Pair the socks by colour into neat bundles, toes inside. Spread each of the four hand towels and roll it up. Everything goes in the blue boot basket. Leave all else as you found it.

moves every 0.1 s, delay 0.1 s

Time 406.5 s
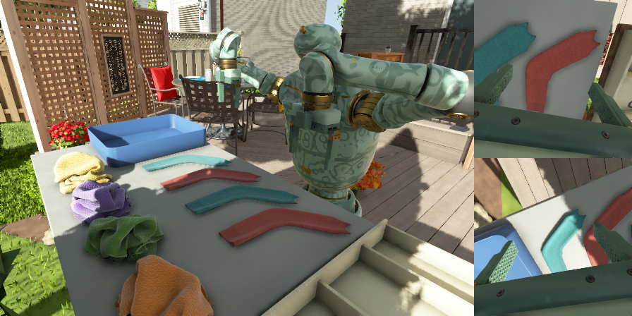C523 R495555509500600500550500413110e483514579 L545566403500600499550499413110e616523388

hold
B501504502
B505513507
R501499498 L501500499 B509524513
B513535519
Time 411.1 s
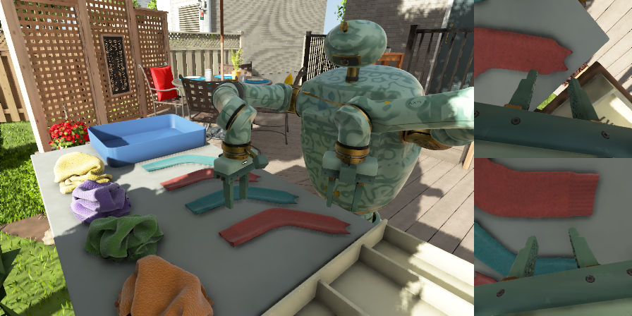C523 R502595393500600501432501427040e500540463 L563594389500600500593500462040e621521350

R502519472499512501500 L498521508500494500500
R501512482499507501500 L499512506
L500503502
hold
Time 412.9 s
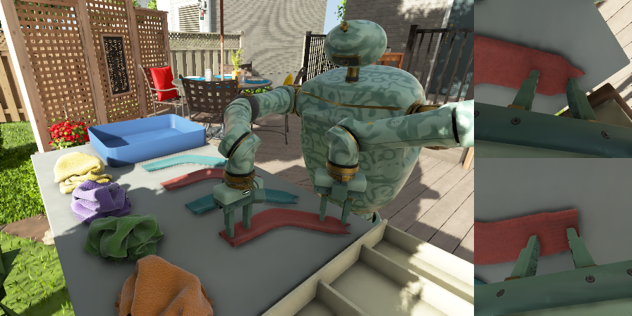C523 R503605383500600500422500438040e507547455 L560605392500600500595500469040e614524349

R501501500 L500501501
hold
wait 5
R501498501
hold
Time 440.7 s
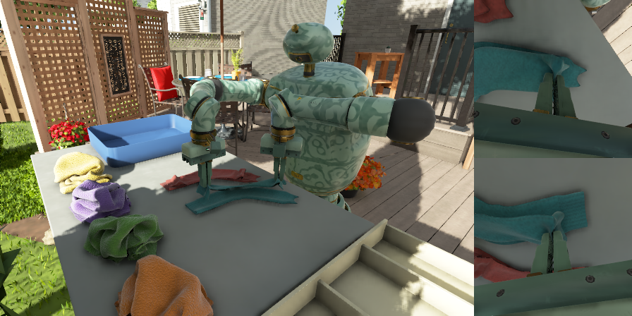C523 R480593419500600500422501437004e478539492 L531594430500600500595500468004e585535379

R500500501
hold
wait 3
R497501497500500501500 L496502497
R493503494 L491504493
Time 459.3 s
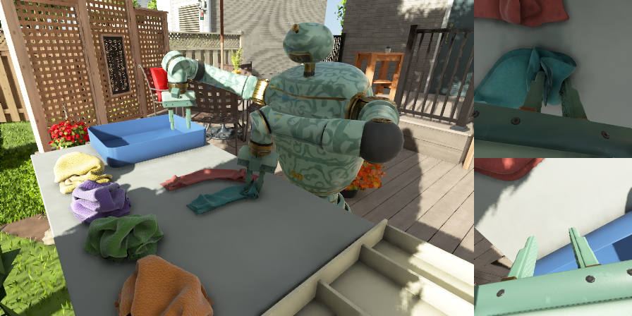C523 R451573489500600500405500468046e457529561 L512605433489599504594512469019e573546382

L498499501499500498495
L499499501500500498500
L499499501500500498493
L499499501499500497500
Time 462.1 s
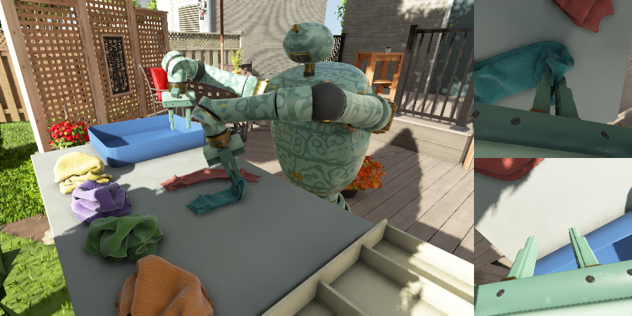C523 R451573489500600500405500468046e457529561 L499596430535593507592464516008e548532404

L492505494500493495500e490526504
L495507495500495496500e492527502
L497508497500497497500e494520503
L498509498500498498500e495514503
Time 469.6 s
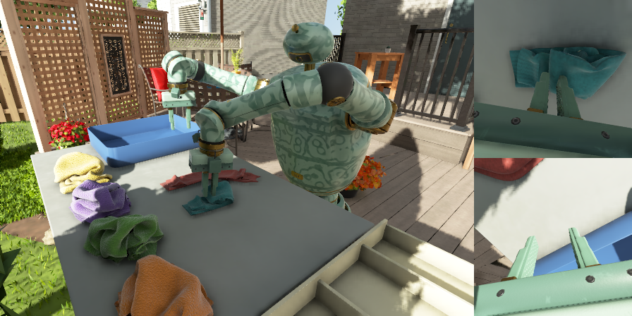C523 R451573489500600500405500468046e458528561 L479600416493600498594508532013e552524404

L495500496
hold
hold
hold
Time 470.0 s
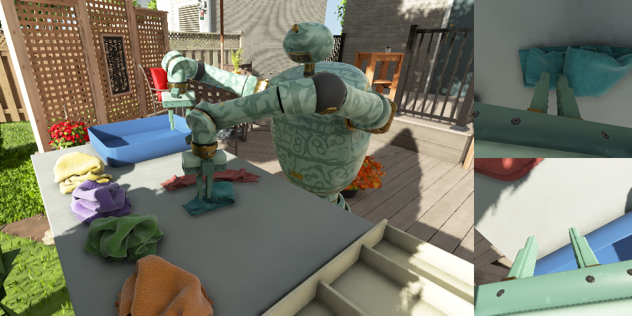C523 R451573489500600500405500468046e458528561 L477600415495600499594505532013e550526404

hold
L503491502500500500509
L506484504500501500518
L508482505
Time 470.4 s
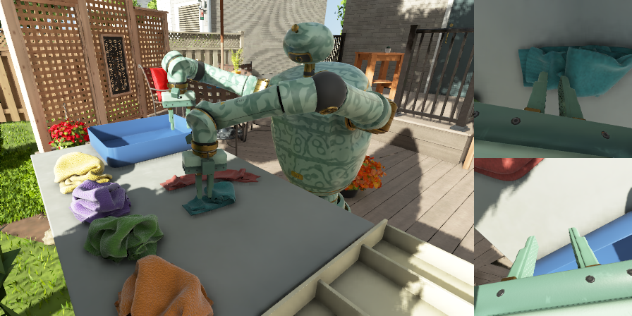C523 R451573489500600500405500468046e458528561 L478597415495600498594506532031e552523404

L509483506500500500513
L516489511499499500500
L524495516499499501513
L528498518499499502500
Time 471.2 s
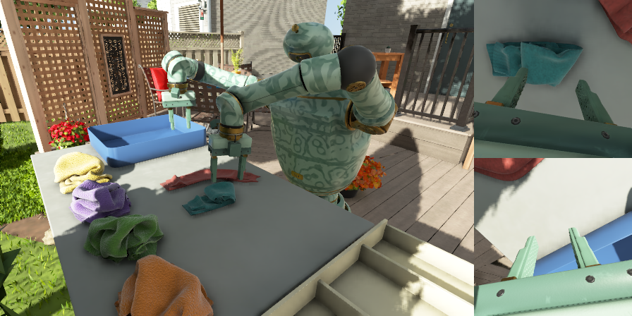C523 R451573489500600500405500468046e458528561 L496592426490599496593510534071e565510400

L506511504500500501500
L501514500500500501500
L500514500
L500514501499500501500
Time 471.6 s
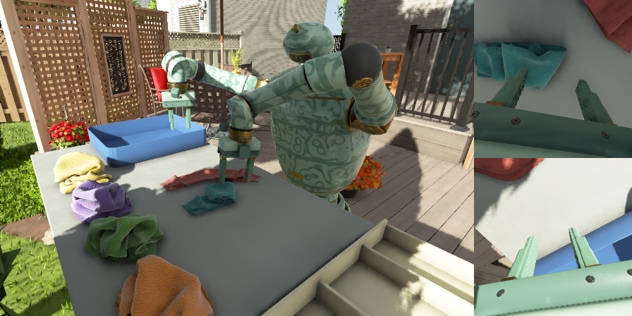C523 R451573489500600500405500468046e458528561 L499597428488599495593512534071e564511400

L500514500499500502497
L501514500500500502500
L500513500500499502491
L498507499500499500500
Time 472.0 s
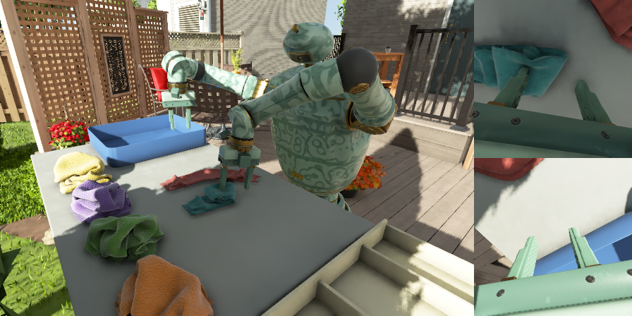C523 R451573489500600500405500468046e458528561 L499603428486599495593515535059e562514399

L497502499500500499491
L496500499501501498500
L497500499501501498491
L496500499501500498500
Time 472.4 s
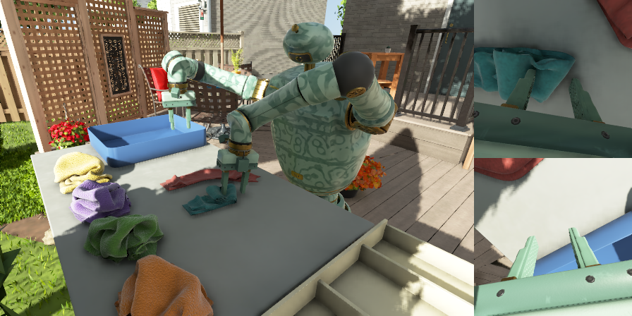C523 R451573489500600500405500468046e458528561 L497604428488599496593513534041e561516399

L496500499501500498491
L496499498501500498500
L496499498501500497490
L496499499501500497500
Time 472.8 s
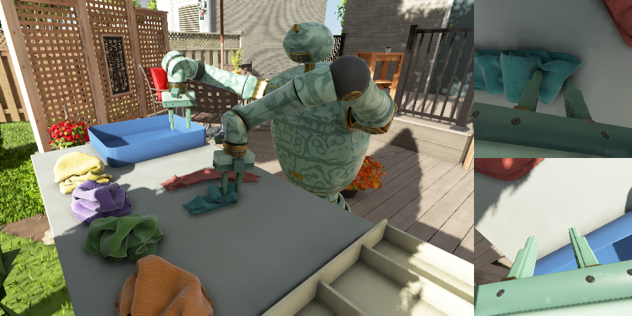C523 R451573489500600500405500468046e458528561 L495604427491600497593509535022e559518400

L496499499501500497490
L496499498501500497490
L496499498501500498496
L497499499501500498500
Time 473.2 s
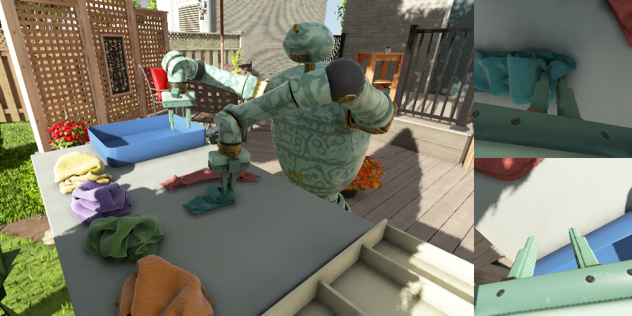C523 R451573489500600500405500468046e458528561 L493604426496600499594504535008e557519401

L499499499500500498500
L499499499500500498500
L499498500501500498500
hold
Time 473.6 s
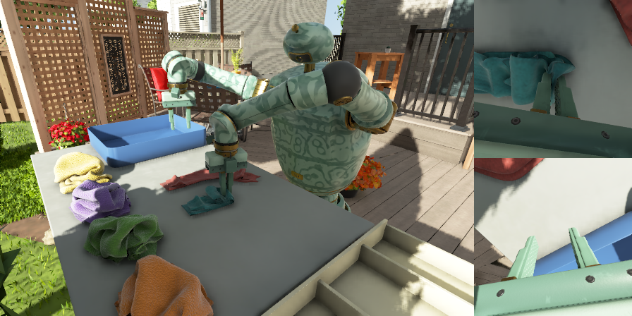C523 R451573489500600500405500468046e458528561 L492604426500600500594501535008e556520401

hold
hold
L500500500
L501500500
L505498504
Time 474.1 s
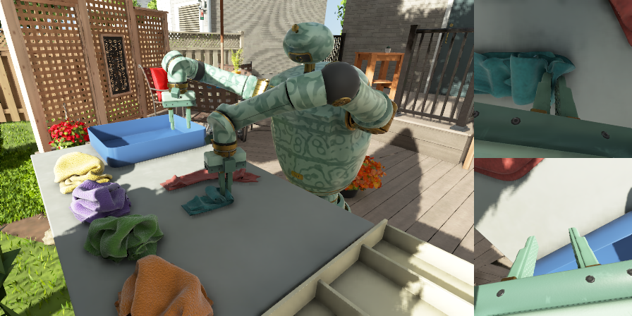C523 R451573489500600500405500468046e458528561 L492604426500600500594500535008e556520401

L510496508
L513495510
L514495510499499500500
L513495509
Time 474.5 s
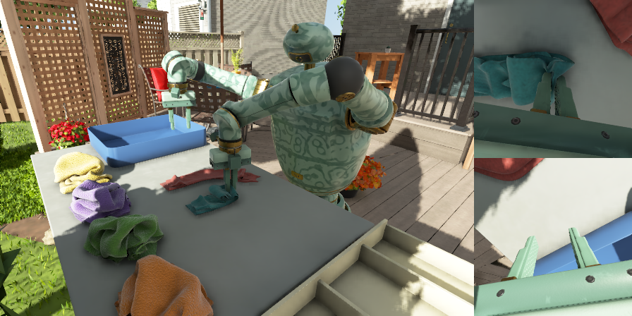C523 R451573489500600500405500468046e458528561 L497602430500600499594500535008e558516401

L512495509
L507491506502500497500
L501487501503500495500
L498485499503500494500
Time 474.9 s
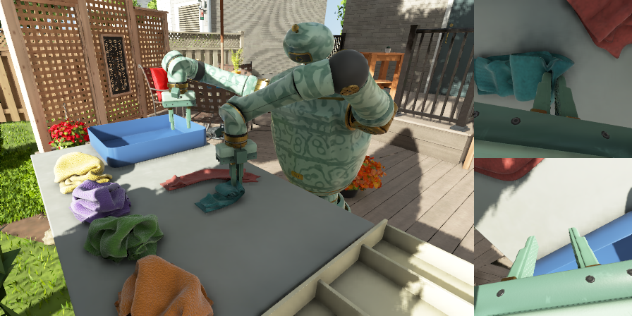C523 R451572489500600500405500468046e458528561 L500598432503600501593496536008e559514402

L498485498502501493495
L494488495502500493500
L490490492502500493500
L488492491503500494500
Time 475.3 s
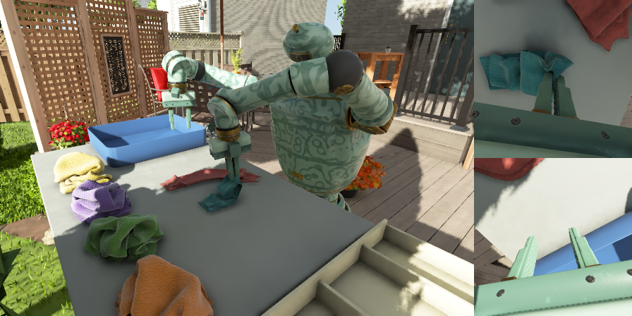C523 R451573489500600500405500468046e458528561 L497593430514599505592485535005e556515405

L487492491503500494500
L486497489502500494500e484519506
L484502487501500495500e483526504
L483506486501500495500e480533505
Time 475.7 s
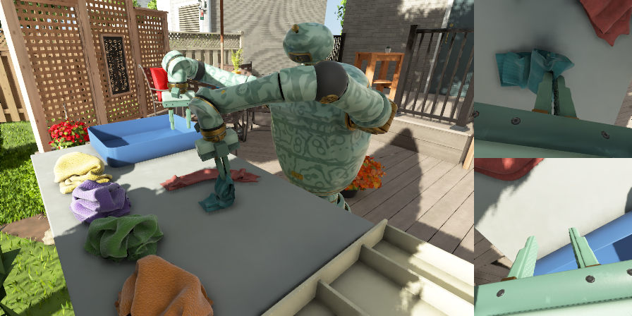C523 R451573489500600500405500468046e458529561 L491591425523597509591476535005e549523407

L483506487501501495500e480536509
L486508489501500496500e483533510
L489510491501500497500e485526513
L490512491500500497500e485524517
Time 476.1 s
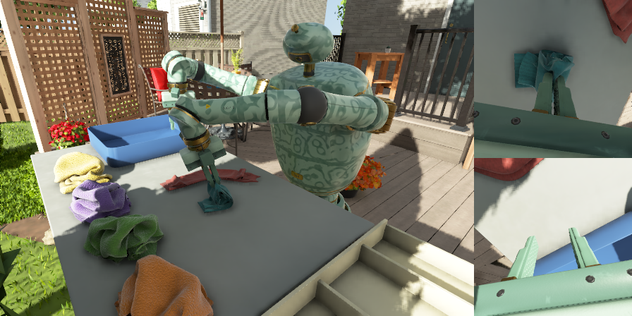C523 R451573489500600500405500468046e458528561 L484595420529595511589469533005e541537412

L491512492500500497500e484523522
L493512495e488519518
L496512497e492515511
L498508498
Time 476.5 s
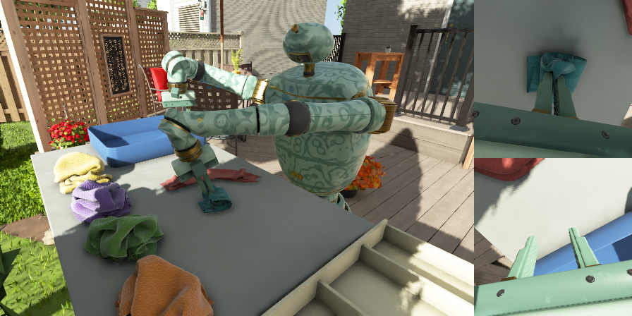C523 R451573489500600500405500468046e458529561 L481600418532594512588466533005e536546419

hold
hold
hold
L499500499500500501510
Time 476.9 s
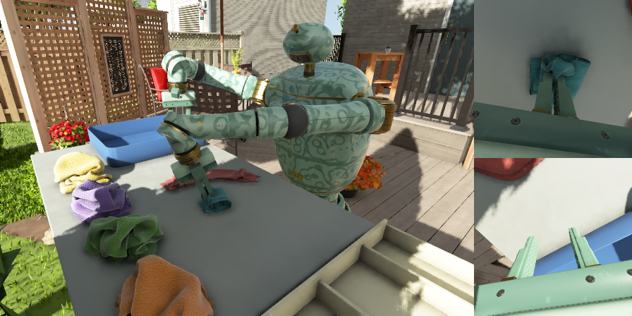C523 R451572489500600500405500468046e458528561 L481601417532594512588466533005e536546419

L496500499499500502512
L496499499499500503500
L496498499499500503509
L496498498499500503500
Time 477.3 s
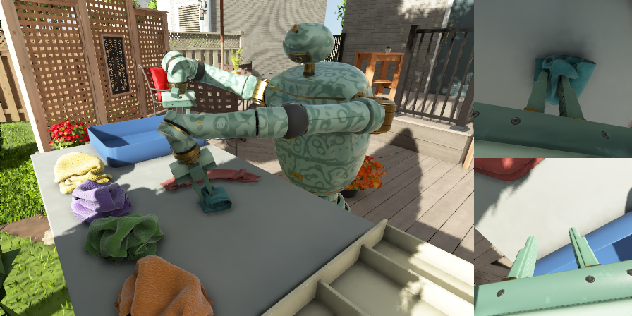C523 R451573489500600500405500468046e458529561 L479601417528595510589470534026e536546419

L496497499499500503504
L498490499499500505500
L500483499498500506505
L501479499497500506500
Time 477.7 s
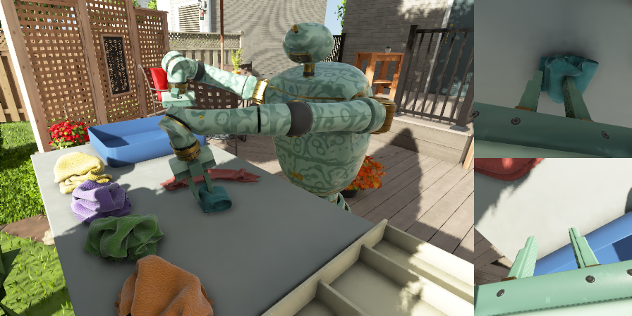C523 R451573489500600500405500468046e458529561 L478597416522597508591477534035e539542414

L502479501498500507507
L509481504497502509500
L518483507497504510508
L523483510497504510500e532486468
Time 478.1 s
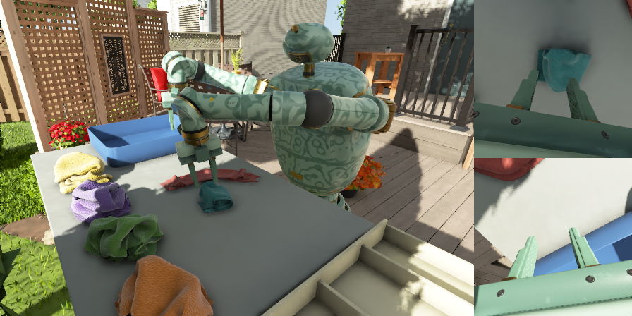C523 R451573489500600500405500468046e458529561 L481589417509600503594490532050e549533403

L521484510497504510500
L513490507
L505497503500501501500
L501500501
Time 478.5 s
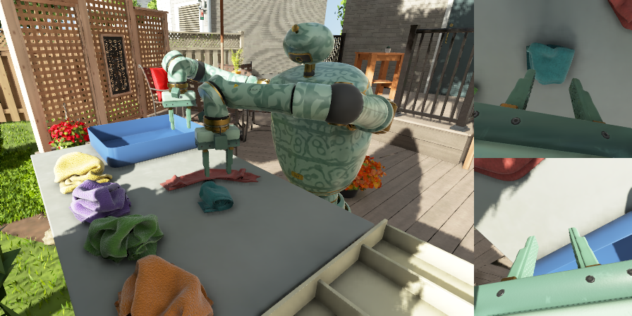C523 R451572489500600500405500468046e457529561 L487585420500600500596500529050e557530396

hold
hold
R506499488500500500508 L517493495500505500500
R511499475500499500517 L534488489500511500500
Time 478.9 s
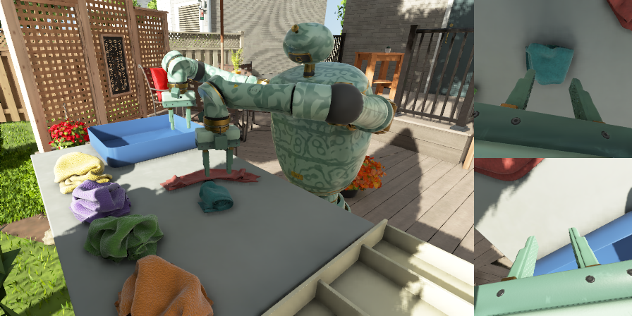C523 R452573487500600499405500468046e457528559 L490584420500600500597500526050e559530394

R515499469 L542485485500513500500
R514500470500499500525 L542485486500513500500
R512500471 L541486488500513499500
R513499471500499500534 L541486488500513499500
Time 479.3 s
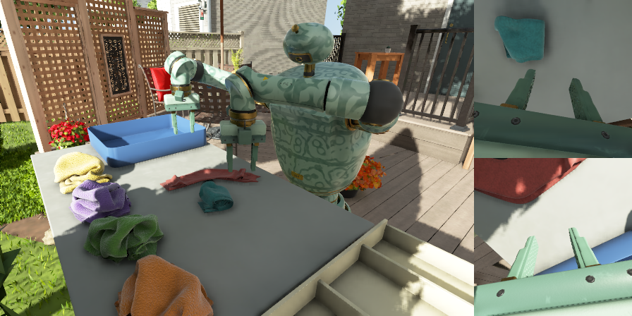C523 R458573474500600500406500467066e457527545 L507578413499600500600501506050e576527385

R514499471 L541486487500514499500
R514500470500499500506 L540486487500514499500
R516502467499499500500 L535489488500512499500
R518505465499499500505 L530493489500511499500
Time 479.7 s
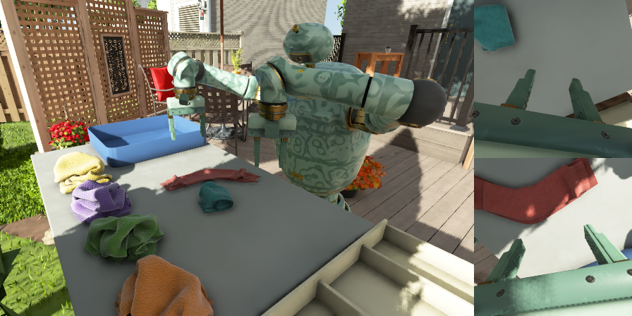C523 R464573460500600500406501465086e459527531 L524572407499600500599501486050e592526380

R519506464 L528495490500512499500
R519506463499499500506 L527495490500512499500e525507494
R519506463 L527495490500511499500
R519507463500500501506 L527495489500511499500
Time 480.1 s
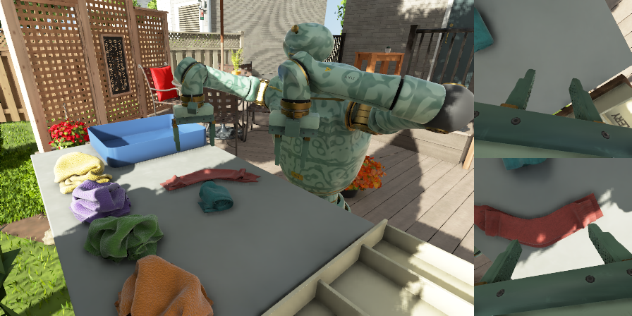C523 R472576443501600500407501464097e464528515 L536570403500600500595500469050e604529378

R519506464500500501500 L527495489500511500500
R519506464499499500505 L527495490500512500500
R519506464 L526496490500512499500
R518507466 L524496491500510499500
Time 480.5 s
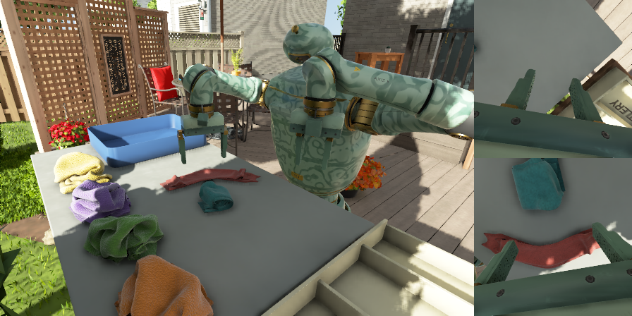C523 R481579427501600501407501463108e474530499 L547568397500600500588500453050e616532377

R513510476 L516497494500506500500
R507514487
R504517492
R504517493
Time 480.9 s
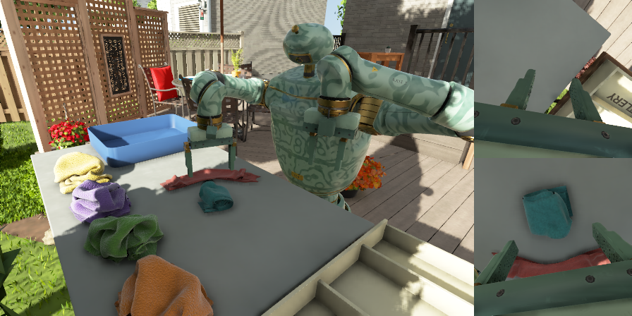C523 R485585419501600500407501464108e480534491 L551567396500600500585500448050e620533378

R506516492
R506515493
R503508496
R500502499
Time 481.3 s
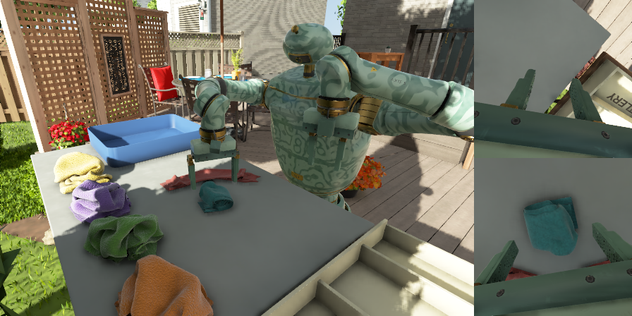C523 R487591416501600500407501463108e482538488 L551567396500600500585500448050e620533378

hold
hold
R501508500
R501518501
R501521501
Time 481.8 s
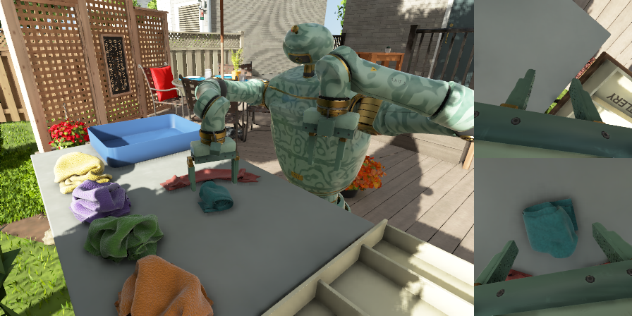C523 R487594416501600500407501463108e481540488 L551567396500600500585500448050e620533378

R500520501
R501520501
R501520501500500501489
R500512500
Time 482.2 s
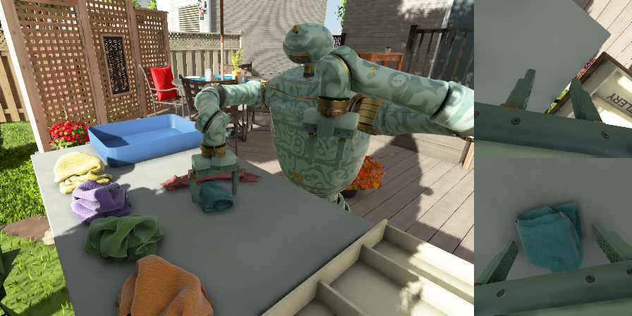C523 R487603416501600500407501464108e481546488 L551567396500600500585500448050e620533378

R499503500500500500486
R498499500
R498499500500500500490
R498499499
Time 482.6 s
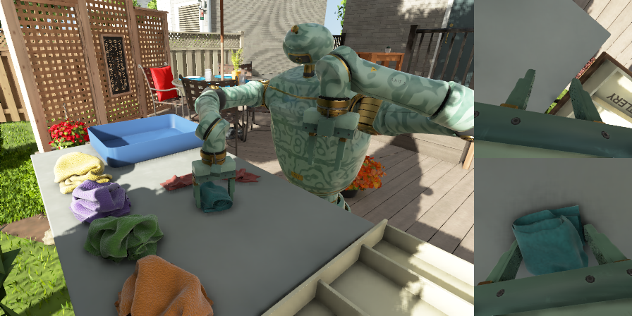C523 R486605416500600500407500464076e481546488 L551567396500600500585500448050e620533378

R498499499500500500490
R498499500500500500490
R498499500500500500490
R498499500500500500490
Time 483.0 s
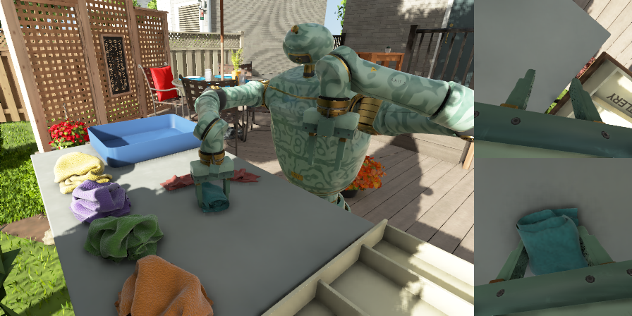C523 R485605416500600500407501463056e481546488 L551567396500600500585500448050e620533378

R499499500500500500490
R499500499499500500490
R498500499499500500495
hold
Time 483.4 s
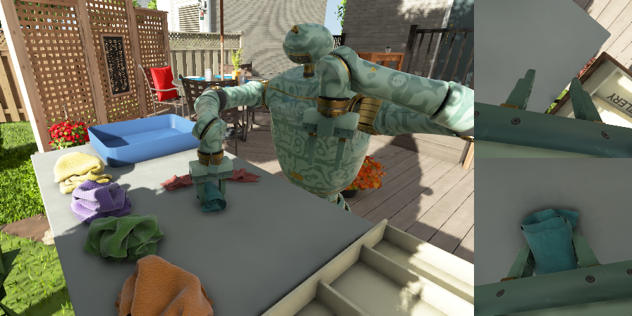C523 R485605415501600500407500463042e481546488 L551567396500600500585500448050e620533378

hold
hold
R500492502
R500484503
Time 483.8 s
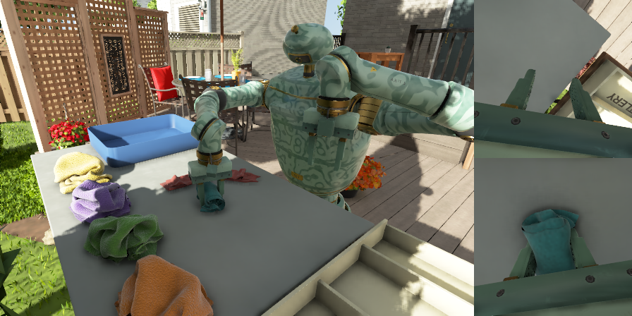C523 R484604415501600500407500463042e481546488 L551568396500600500585500448050e620533378

R500481504
R500482504
R500482503
R500482503
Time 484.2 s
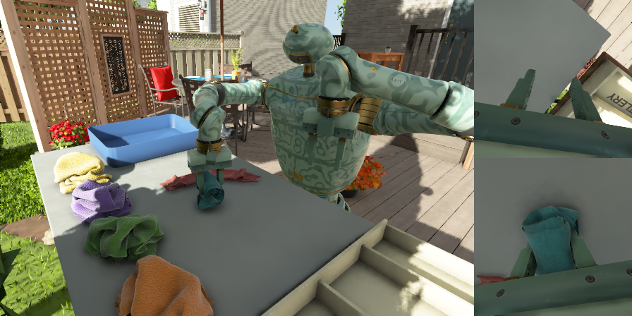C523 R484596417501600500407500463042e480541489 L551567396500600500585500448050e620533378

R499481504
R500483504
R500489502
hold
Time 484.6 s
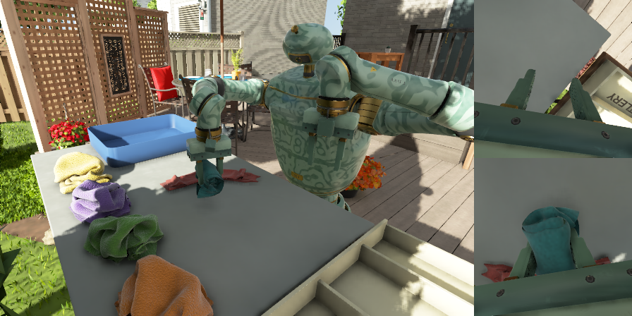C523 R484590418500600500407500463042e480537491 L551567396500600500585500448050e620533378

hold
hold
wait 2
R497493512500503500500
R493486524500506500500e480494521
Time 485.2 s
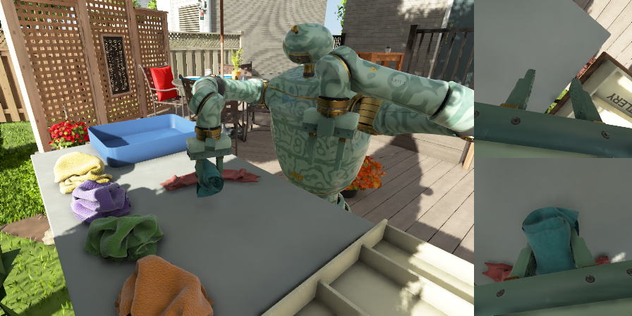C523 R483589420500600500406500465042e478536492 L551568396500600500585500448050e620533378

R491483528500507500500
R492484528501507500500
R492484527501508500500
R492484527501508500500
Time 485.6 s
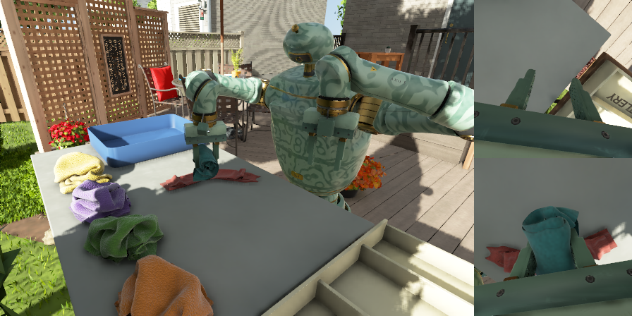C523 R479582432500600500403500476042e470532503 L551568396500600501586500448050e620533378

R492484528501507500500
R492485529500507500500
R491489534500510500500
R490495540501512499500
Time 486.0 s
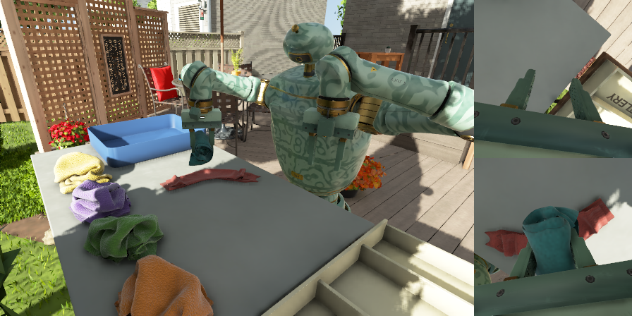C523 R475576445499600500401499488042e463529516 L551567396500600500585500448050e620533378

R489498543501512499500
R489498544501513500500
R489498543501513500500
R489498543500513500500
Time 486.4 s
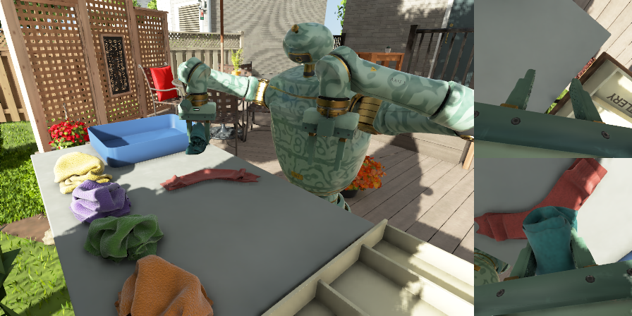C523 R470576464500600500400500507042e457530534 L551567396500600500585500448050e620533378

R489498544500513500500
R489498543501512500500
R489498543501513499500
R489498544501513499500
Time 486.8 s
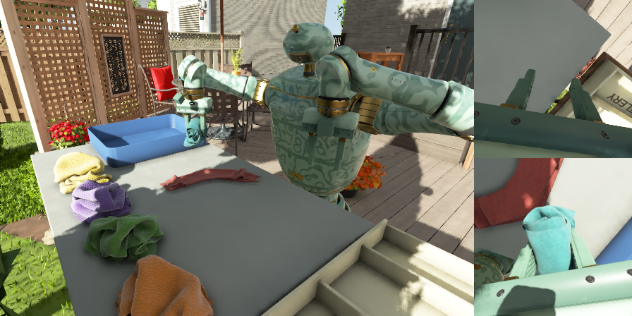C523 R465575482500600500404500526042e456531553 L551567396500600500585500448050e620533378

R489498544501513500500
R489498544501513500500
R489498543501513500500
R489498543501512500500
